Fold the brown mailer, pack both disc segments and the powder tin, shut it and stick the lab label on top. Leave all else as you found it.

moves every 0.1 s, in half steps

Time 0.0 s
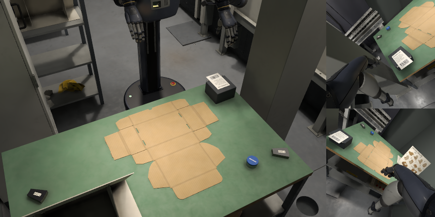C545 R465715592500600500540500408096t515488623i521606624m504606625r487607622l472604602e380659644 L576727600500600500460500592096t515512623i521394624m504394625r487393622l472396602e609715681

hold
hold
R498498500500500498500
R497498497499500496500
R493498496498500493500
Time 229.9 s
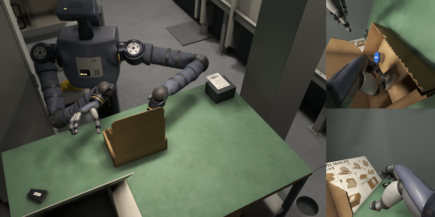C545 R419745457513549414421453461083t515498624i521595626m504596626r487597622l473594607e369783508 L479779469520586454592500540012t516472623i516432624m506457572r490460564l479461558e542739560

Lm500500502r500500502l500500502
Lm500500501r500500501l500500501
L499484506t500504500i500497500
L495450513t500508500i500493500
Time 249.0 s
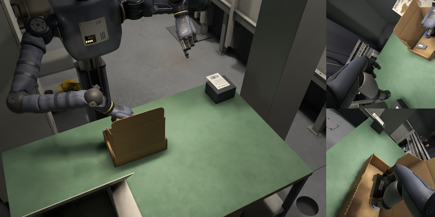C545 R455759476503599490596500529043t512508624i512587624m506545563r490543556l478542551e352720473 L521694525521598503487500599045t515495625i515412625m506457574r490460566l479461560e544683610

hold
R500496502
hold
hold
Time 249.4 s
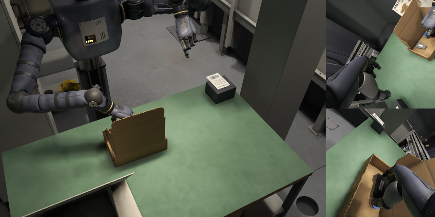C545 R455759476503599490596500529043t512508624i512587624m506545563r490543556l478542551e353720473 L521694525521598503487500599045t515495625i515412625m506457574r490460566l479461560e544683610

hold
R500526502
R500556502
R497564503
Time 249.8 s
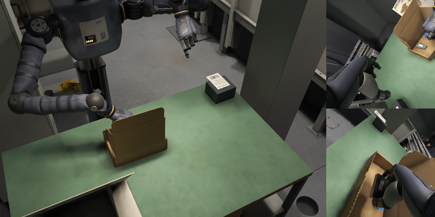C545 R455766476503599490596500529043t512508624i512587624m506545563r490543556l478542551e352723475 L521694526521598503487500599045t515495625i515412625m506457574r490460566l479461560e544683610

R498556501
R500552500
R500550500
R500540502
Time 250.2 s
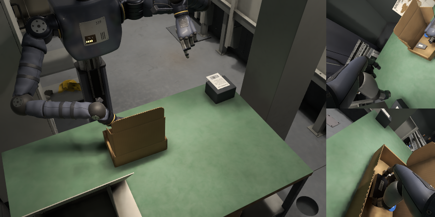C545 R455780476503599490596500529043t512508624i512587624m506545563r490543556l478542551e352728478 L521694525521598503487500599045t515495625i515412625m506457574r490460566l479461560e544683610

R500530502
R498522501
R500516500
R500506500
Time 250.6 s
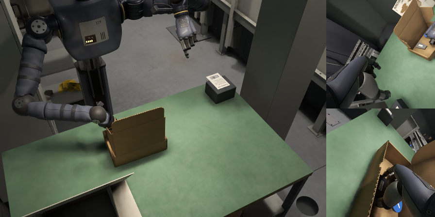C545 R455784476503599490596500529043t512508624i512587624m506545563r490543556l478542551e353730479 L521694525521598503487500599045t515495625i515412625m506457574r490460566l479461560e544683610

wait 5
R498498500
hold
hold
hold
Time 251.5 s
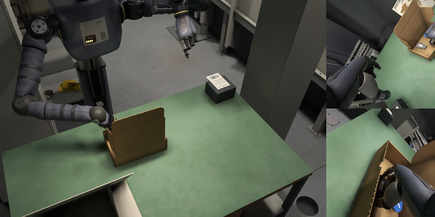C545 R455784476503599490596500529043t512508624i512587624m506545563r490543556l478542551e352730479 L521694526521598503487500599045t515495625i515412625m506457574r490460566l479461560e544683610

R500502502500498500500t502524497i505471497
Rt499500500i500499500
R498500500t500499500i499502500
R498500500t500498500i498503500
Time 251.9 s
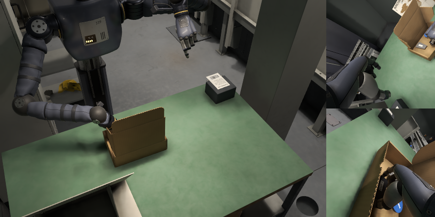C545 R455785476503599490595500530046t511505624i513589624m506545563r490543556l478542551e353730479 L521694526521598503487500599045t515495625i515412625m506457574r490460566l479461560e544683610

Rt500498500i499504500
Rt501492500i500507500m500499503r500499502l500499501
Rt503489499i502510500m500499506r500497504l501498505
Rt503492500i502505501m500500507r500499505l500499504
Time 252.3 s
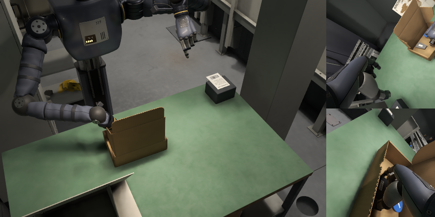C545 R455785476503599490595500530054t512501624i512595625m506544564r490542557l478541551e352730479 L521694526521598503487500599045t515495625i515412625m506457574r490460566l479461560e544683610

Rt502497500i502500501m500500506r500499503l501498504
Rt501501501m500500506r500500502l501499504
Rr500500502l501499504
Rr500500502l500501503
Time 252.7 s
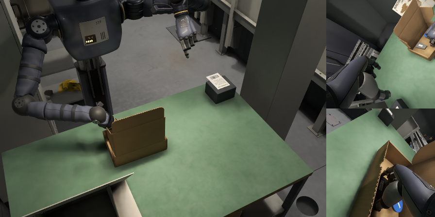C545 R455785476503599490595500530060t514496624i514597626m506544573r490541562l479539558e352730479 L521694526521598503487500599045t515495625i515412625m506457574r490460566l479461560e544683610

Ri501500500r500500502l500500502
Rr500500502
R500486500r500500502
R500464500r500500502
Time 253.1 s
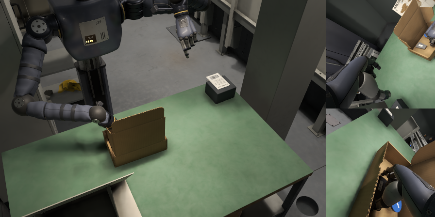C545 R455783476503599490595500530059t515496625i515597626m506544574r490541564l478539560e352730479 L521694526521598503487500599045t515495625i515412625m506457574r490460566l479461560e544683610

R500438500
R500418502r500499501
R499410504
R496408507e502458478
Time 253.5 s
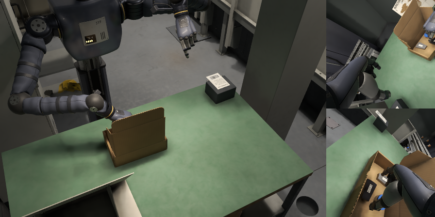C545 R455764477504599490596500530059t515496625i515597626m506544574r490540566l479539560e352724476 L521694526521598503487500599045t515495625i515412625m506457574r490460566l479461560e544683610

R496428507
R499466504
hold
hold
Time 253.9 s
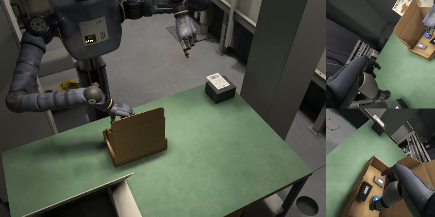C545 R454757478503599490595500530059t515496625i515597626m506544574r490540566l479539560e352719473 L521694526521598503487500599045t515495625i515412625m506457574r490460566l479461560e544683610

hold
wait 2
Rt500499500i501501500m500500505r500500501
Rt500497500i502504500m499501521r500498512l501499504
Rt501494499i504507499m498528544r498513541l501501526
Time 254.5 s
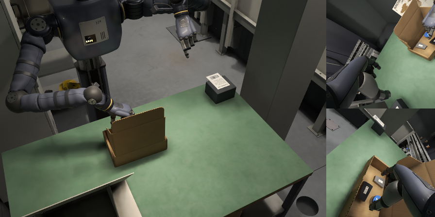C545 R454758478503599490595500530061t514495625i516599626m506543581r490539569l479538560e352719473 L521694526521598503487500599045t515495625i515412625m506457574r490460566l479461560e544683610

Rt501493498i505507498m498554544r496539553l497524546
Rm499553528r497565541l492560539
Rm500538508r499549517l492562517
Rm500517500r501531500l497538498
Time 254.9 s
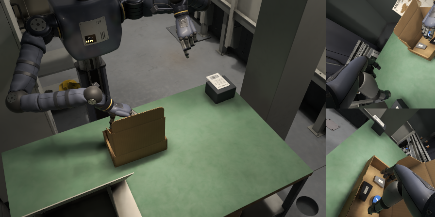C545 R454758478503599490595500530096t515488623i521602625m504598626r487595624l472589609e352719473 L521694526521598503487500599045t515495625i515412625m506457574r490460566l479461560e544683610

Rr501512498l500513495
R500496500500502500500t500508502i500499500m500497500r500501498l501498501 L502502499498500500500t500498500i500503500
R501474494499514496500t500517502i500491500m500488500r500490499l500491504 L517526492486496498500t500492500i500510500m500500499r500500499l500500499
R505448489498526491500t500517501m500488500 L531552483472494497500t500499500i500503500m499500500r500499500l501500500
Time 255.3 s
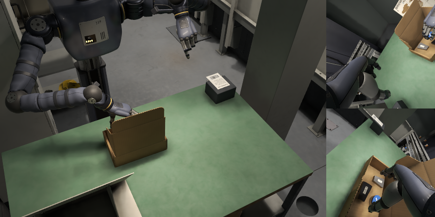C545 R455755477504599490597498525089t515495624i521598627m504600626r487600622l472597606e351719473 L523696524521598499486504599041t515492625i515416625m506457574r490460566l478461560e543684613

R507434487497532489500t500512500i500494499m500489500r500488500l500489503 L539562483466494497500t500497500i500502500
R509432490497534489500t500510500i500493499m500488500r500487500l500488501 L542564482464492497500t500494500i500507500m500499500
R507434487497534489500t499513500i500490500m500488500r500487500l500488500 L542564480462492496500t502479498i502523497m501500497r500500498l500500498
R508436485497532489500t500513500i500489500m500488500r500488500l500490500 L541566477462492496500t500497500i500505500m501500500r500501500l499500500
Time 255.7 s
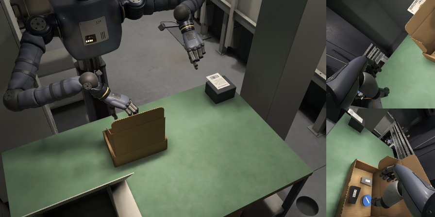C545 R456741474510598486600490500059t515512625i521587626m504585626r488584621l472581609e351716472 L532710519524594475481530593027t515484624i516426625m506456573r490459566l479461559e539685630

R508436485499532487500t500510500i500489500m500488500r500488500l500489500 L540566479464492497500t500501500i500499500m500500501
R507436487499532489500t500509500i500489500m500488500r500488500l500495500 L538564479464494497500t499502500i499494501r500500501l500500501
R507440489496530491500t500504500i500488500m500493500r500495500l500496500 L538562481466494497500t500495500i500504500
R507444489497528489500t500503500i500494500m500494500r500495500l500498500 L534560482470494496500t500498500i499500500
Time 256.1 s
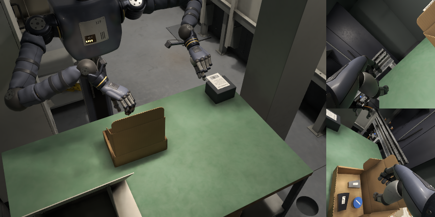C545 R458726471514597481595482477033t515523625i521573626m504571626r488571621l472572609e355713470 L541723514528583453477554581024t515481624i516427625m506456574r490460566l479461559e537685635

R506446491499528489500t500500499m500499500 L534558482470494496500t500497500i500502500
R507444489498528491500t501510498i500496499m500496499 L534556480468494496500t501484497i501514497m500500498r500500498l500500499
R507442489498528491500t500501500i500498500m500499500 L534558480468494496500t500495500i500504500m500501500r499500500l501500500
R507438487497530489500t501511498i500493499m500496499 L537562478466494497500t500499500m500500501
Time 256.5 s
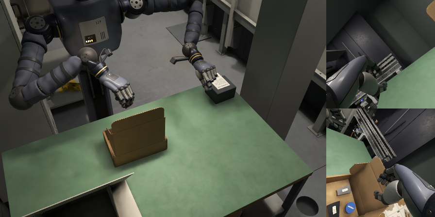C545 R460714468517596476586474457024t516529624i521568625m504567625r488568621l472570609e361710468 L548736509533570436475571566008t516470623i516437624m506456573r490460565l479461559e538693631

R509438488497532489500t499498500i500499500m500499500 L534560480468494498500t501492498i501507498m500500499r500500499l500500499
R510442486497534489500t499497501i500501500m500501500e544468491 L519534488480496497500t500501500i500499500m500500501r500500501l500500501e500536475
R511450482497534489500 L505508497t501491498i501509498m500500499r500500499l500500499
R512464478497532489500t500497501i500501500m500501500 Lt499506502i499494502m500500501r500500501l500500501
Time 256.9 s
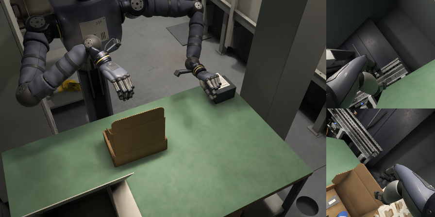C545 R462702465519594470572466440024t515528624i521567625m504567625r488568621l472570609e370704467 L553744506535559427474581553007t516469623i516437624m506457574r490460565l479461559e538702626

R517480473499532489500 L498498501500500500500
R523500467497534489500
R527518459497534489500
R528530456497532489500 L500500498
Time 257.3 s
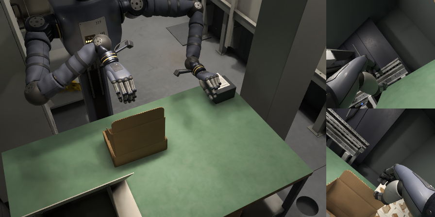C545 R467700457518591463549459423026t515526625i521567625m504567625r488568621l472570609e378704468 L553744506535559427474581553014t515473625i515433625m506457574r490460566l478461560e538702626

R525532459496530491500
R514520477498518493500 L498498500
hold
hold
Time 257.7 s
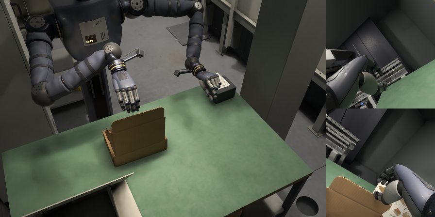C545 R470705451517590460535456417026t515526625i521567625m504567625r488568621l472570609e383706470 L553744506535559427474581553014t515474625i515433625m506457574r490460566l478461560e538702626

hold
hold
R500504498
R500516498
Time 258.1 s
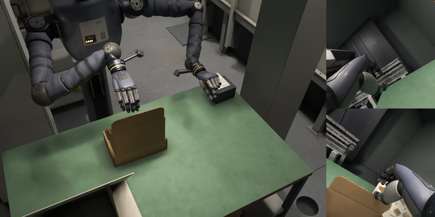C545 R470705451518590459535456418026t515526625i521567625m504567625r488568621l472570609e382706470 L553744506535559427474581553014t515474625i515433625m506457574r490460566l478461560e538702626

R500530498e491510502
R500536498e489512501
R500538498
R500538498
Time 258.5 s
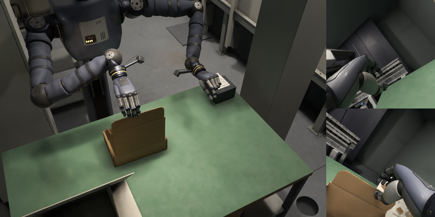C545 R471711451517590459535456418026t515526625i521567625m504567625r488568621l472570609e380709470 L553744506535559427474581553014t515474625i515433625m506457574r490460566l478461560e538702626

R502534499
R502522500
hold
R498500500
